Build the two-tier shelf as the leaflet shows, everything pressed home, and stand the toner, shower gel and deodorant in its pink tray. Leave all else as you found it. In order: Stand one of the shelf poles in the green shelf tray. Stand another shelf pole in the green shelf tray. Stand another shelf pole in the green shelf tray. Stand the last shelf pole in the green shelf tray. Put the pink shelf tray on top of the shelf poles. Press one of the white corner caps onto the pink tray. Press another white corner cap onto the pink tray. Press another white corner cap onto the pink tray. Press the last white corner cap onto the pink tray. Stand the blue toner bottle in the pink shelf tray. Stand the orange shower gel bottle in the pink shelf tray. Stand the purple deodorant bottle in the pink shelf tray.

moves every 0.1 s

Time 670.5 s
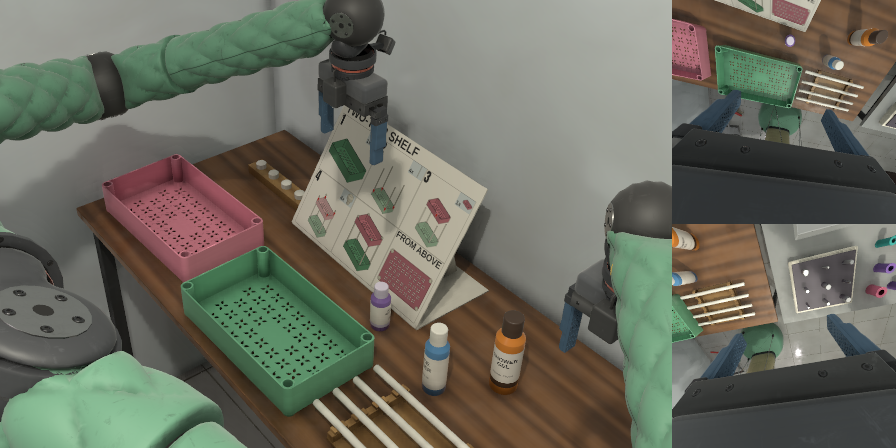C537 R580684432500600500563500422110e551645311 L507680551500600500563500422110e398675593

B492485501
B496493501
hold
hold
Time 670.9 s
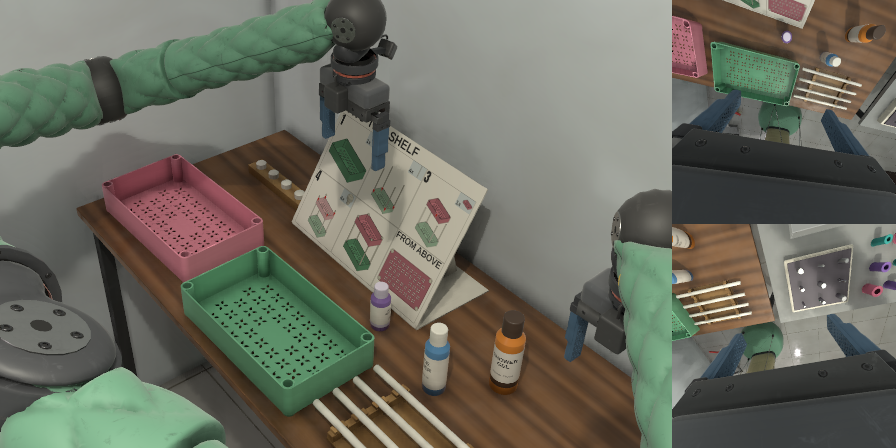C537 R580685429500600500563500422110e552645307 L507680548500600500563500422110e398675589

hold
hold
hold
hold
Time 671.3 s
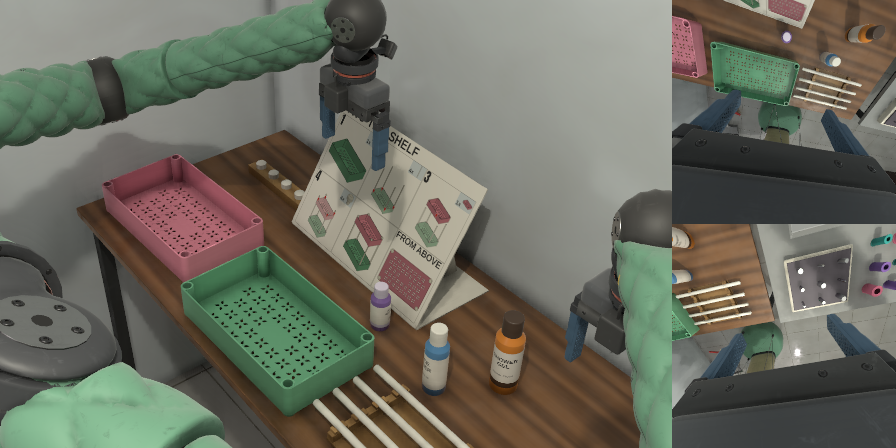C537 R580685429500600500563500422110e552645306 L507680548500600500563500422110e399675589

hold
hold
R493504503502503503460 L490500506500505499500e491492506
R488510504504507507460 L482501511500510498500e476480515
